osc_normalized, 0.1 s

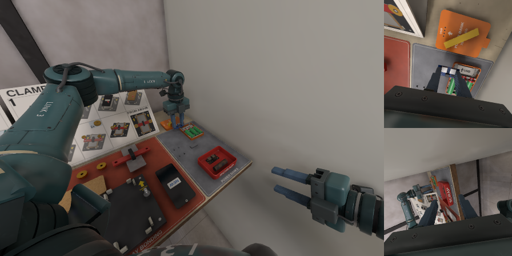R 393 -91 73, 42 80 -43, -19 -39 -90, 50. L 545 320 52, 0 0 -100, 89 -46 0, 32. Base. Head 25 36. Camera 108 38 395, 74 35 -58, 43 -90 0

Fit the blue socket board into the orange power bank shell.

[0.000, 0.000, 0.000, 0.000, 0.000, 0.000, 0.09, 0.087, -0.046, -0.017, -0.001, 0.001, -0.007, 0.51, 0.000, 0.000, 0.000, 0.000, 0.000]
